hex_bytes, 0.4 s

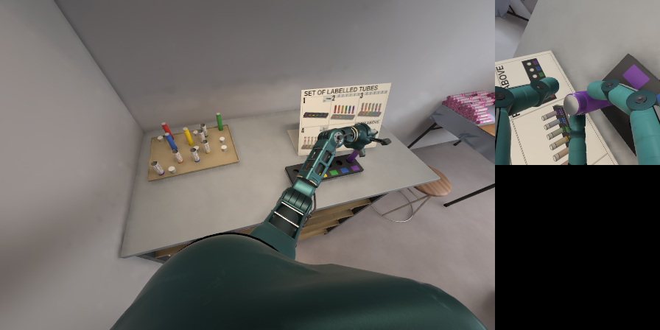R 482 513 479, 66 71 25, -66 71 -25, 33, tips 0 -31 153, 18 10 153, -19 11 153. Base. Head -18 53. Camera 641, 0 80 59, 100 0 0

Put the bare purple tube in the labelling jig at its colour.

80986B868800800800E0B800800800800800800800800800800800800800800
